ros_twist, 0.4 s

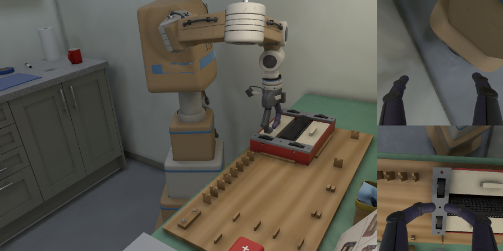R 312 -323 922, 2 -2 -100, 49 87 -1, 14, tips 0 -16 130, 0 15 130. L 47 333 463, 9 0 -100, -76 -65 -7, 126, tips 0 75 146, 0 -74 147. Base. Camera 206 -1272 1409, -16 89 -43, 99 13 -9

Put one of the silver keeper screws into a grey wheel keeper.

right_twist: {linear: {x: 0.001, y: 0.000, z: 0.000}, angular: {x: 0.00, y: 0.00, z: 0.00}}
right_gripper: {position: 0.015}
right_thumb: {thumb_x: 0.000, thumb_y: 0.000, thumb_z: 0.000}
right_index: {index_x: 0.000, index_y: 0.000, index_z: 0.000}
left_twist: {linear: {x: 0.000, y: 0.000, z: 0.000}, angular: {x: 0.00, y: 0.00, z: 0.00}}
left_gripper: {position: 0.126}
left_thumb: {thumb_x: 0.000, thumb_y: 0.000, thumb_z: 0.000}
left_index: {index_x: 0.000, index_y: 0.000, index_z: 0.000}
cmd_vel: {linear: {x: -0.003, y: -0.002}, angular: {z: -0.064}}
